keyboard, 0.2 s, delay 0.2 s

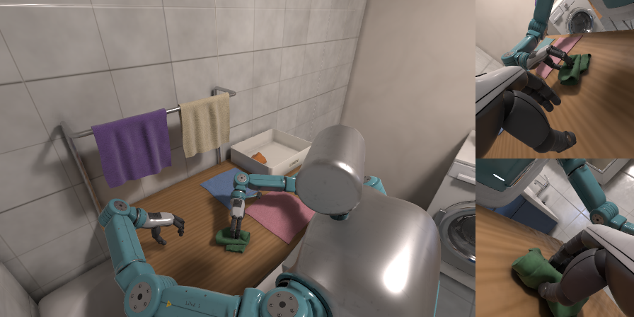R -13 736 645, -9 88 -46, -16 -47 -87, 15, tips 14 28 124, 21 57 126, 4 59 126. L -241 664 573, 17 98 10, -84 20 -50, 46, tips 15 -16 124, 21 -77 125, 4 -77 125. Base. Camera 762, -1 51 86, 100 1 0

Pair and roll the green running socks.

R> r7 s1 i6 l1 x15
